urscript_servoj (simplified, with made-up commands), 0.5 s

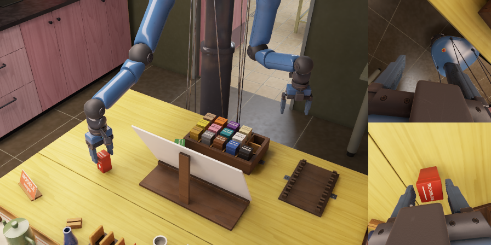R joints 24 38 45 0 -83 108, 593 -446 75, 0 0 -100, -75 66 0, 62. L joints 29 -15 125 0 -110 -30, 301 340 127, 0 0 -100, 0 -100 0, 94. Torso joints 824. Base. Camera 1692 -43 1074, -80 -6 -60, -7 100 0
right: servoj([0.4220, 0.6607, 0.7866, -0.0011, -1.4490, 1.8765])
right: rq_move(87)
left: servoj([0.5148, -0.2637, 2.1794, 0.0000, -1.9137, -0.5166])
left: rq_move(0)
set_torso([0.824])
set_base([0.000, 0.000, 0.0000])

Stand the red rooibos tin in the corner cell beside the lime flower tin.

right: servoj([0.4218, 0.6596, 0.7862, -0.0011, -1.4470, 1.8766])
right: rq_move(195)
set_base([0.000, 0.000, -0.0001])
